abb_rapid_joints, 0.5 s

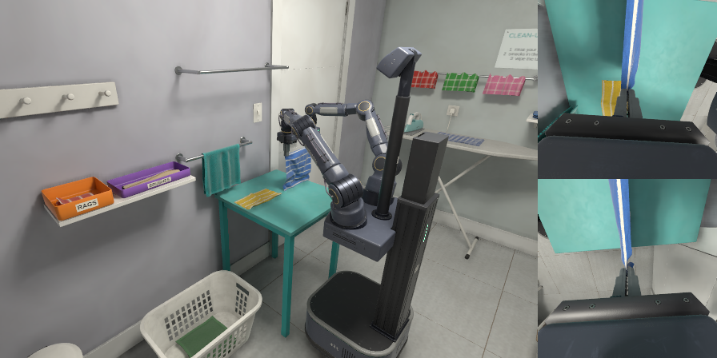R joints 12 41 26 62 -36 86 -77, 579 -259 236, -1 0 -100, 100 1 -1, 2. L joints -24 59 15 45 -29 89 -54, 579 -36 236, 0 0 -100, -100 1 0, 2. Torso joints 440. Base. Camera -467 1231 796, 62 -67 -40, -73 -69 1
T_ROB_R: MoveAbsJ [12.1,40.6,26.4,62.0,-36.5,85.5,-76.7], vmax, fine, tool0;
T_ROB_R: g_MoveTo 2.0;
T_ROB_L: MoveAbsJ [-24.0,58.7,14.6,45.1,-29.1,88.8,-53.9], vmax, fine, tool0;
T_ROB_L: g_MoveTo 1.8;
Set_torso [440.2];
Set_base [0.0,0.0,0.0];

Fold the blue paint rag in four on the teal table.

T_ROB_R: MoveAbsJ [17.7,34.5,28.4,77.9,-36.5,76.9,-73.2], vmax, fine, tool0;
T_ROB_R: g_MoveTo 3.5;
T_ROB_L: MoveAbsJ [-22.3,52.6,16.8,63.4,-30.4,79.0,-46.7], vmax, fine, tool0;
T_ROB_L: g_MoveTo 2.9;
Set_base [0.0,0.1,0.0];
